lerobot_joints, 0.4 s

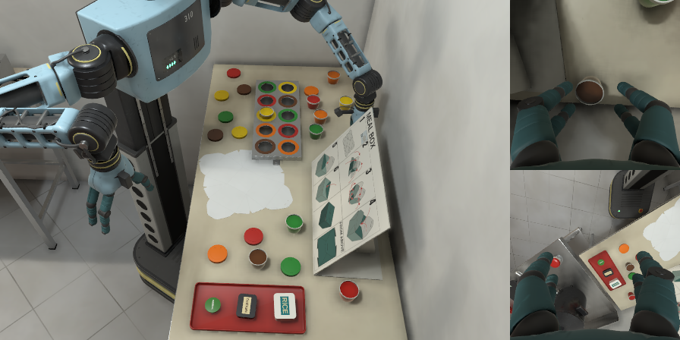R joints 86 114 -72 139 101 -98 -64, 269 -393 373, 0 0 -100, 0 100 0, 112, tips 19 -66 131, 19 66 131, -19 66 131, -19 -66 131. L joints 67 50 -100 65 87 -53 -40, 525 370 69, 9 -2 -100, -52 85 -6, 60, tips 19 38 131, 19 -38 131, -19 -38 131, -19 38 131. Torso joints 895. Base. Camera 809 -693 1134, -36 54 -76, 83 56 0
{"right_j1.pos": 85.6, "right_j2.pos": 114.1, "right_j3.pos": -72.5, "right_j4.pos": 138.8, "right_j5.pos": 101.3, "right_j6.pos": -97.5, "right_j7.pos": -64.3, "right_grip.pos": 100, "right_thumb_x.pos": 18.6, "right_thumb_y.pos": -65.9, "right_thumb_z.pos": 131.1, "right_index_x.pos": 18.6, "right_index_y.pos": 65.7, "right_index_z.pos": 131.2, "right_middle_x.pos": -18.6, "right_middle_y.pos": 65.7, "right_middle_z.pos": 131.2, "right_ring_x.pos": -18.6, "right_ring_y.pos": -65.7, "right_ring_z.pos": 131.2, "left_j1.pos": 66.7, "left_j2.pos": 49.6, "left_j3.pos": -100.3, "left_j4.pos": 65.2, "left_j5.pos": 87.0, "left_j6.pos": -53.1, "left_j7.pos": -40.5, "left_grip.pos": 54, "left_thumb_x.pos": 18.7, "left_thumb_y.pos": 38.2, "left_thumb_z.pos": 130.7, "left_index_x.pos": 18.6, "left_index_y.pos": -38.0, "left_index_z.pos": 131.0, "left_middle_x.pos": -18.6, "left_middle_y.pos": -37.7, "left_middle_z.pos": 131.1, "left_ring_x.pos": -18.6, "left_ring_y.pos": 37.6, "left_ring_z.pos": 131.2, "t1.pos": 894.9, "forward.pos": 0.0, "left.pos": 0.0, "turn_left.pos": 0.0}

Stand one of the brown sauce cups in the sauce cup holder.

{"right_j1.pos": 85.6, "right_j2.pos": 114.1, "right_j3.pos": -72.4, "right_j4.pos": 138.8, "right_j5.pos": 101.4, "right_j6.pos": -97.5, "right_j7.pos": -64.3, "right_grip.pos": 100, "right_thumb_x.pos": 18.6, "right_thumb_y.pos": -65.8, "right_thumb_z.pos": 131.2, "right_index_x.pos": 18.6, "right_index_y.pos": 65.7, "right_index_z.pos": 131.2, "right_middle_x.pos": -18.6, "right_middle_y.pos": 65.7, "right_middle_z.pos": 131.2, "right_ring_x.pos": -18.6, "right_ring_y.pos": -65.7, "right_ring_z.pos": 131.2, "left_j1.pos": 63.9, "left_j2.pos": 44.1, "left_j3.pos": -99.2, "left_j4.pos": 56.5, "left_j5.pos": 88.7, "left_j6.pos": -51.7, "left_j7.pos": -44.0, "left_grip.pos": 54, "left_thumb_x.pos": 18.7, "left_thumb_y.pos": 38.7, "left_thumb_z.pos": 130.7, "left_index_x.pos": 18.6, "left_index_y.pos": -38.4, "left_index_z.pos": 131.1, "left_middle_x.pos": -18.6, "left_middle_y.pos": -38.6, "left_middle_z.pos": 131.1, "left_ring_x.pos": -18.6, "left_ring_y.pos": 38.5, "left_ring_z.pos": 131.1, "t1.pos": 894.9, "forward.pos": -0.1, "left.pos": 0.0, "turn_left.pos": 0.0}
